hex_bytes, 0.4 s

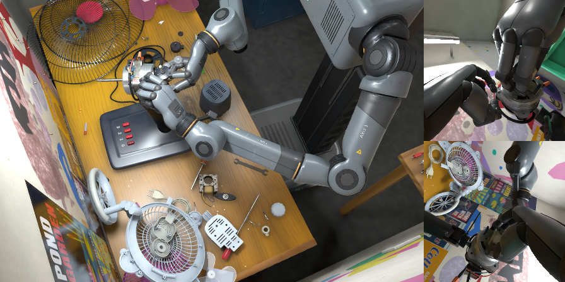R -94 976 579, -95 28 -11, 12 1 -99, 29, tips 16 24 123, 26 70 125, 6 70 126, -14 43 57. L -146 952 525, -83 38 41, 21 89 -40, 5, tips 17 -32 108, 25 -62 110, 6 -44 75, -13 -41 66. Base. Camera 1384, 3 93 38, 100 -4 0

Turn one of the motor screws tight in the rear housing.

800800800800800800D9780080080080080080080080080080080080081F85A820800800800F5C800800800800800800800800800800800800800800800
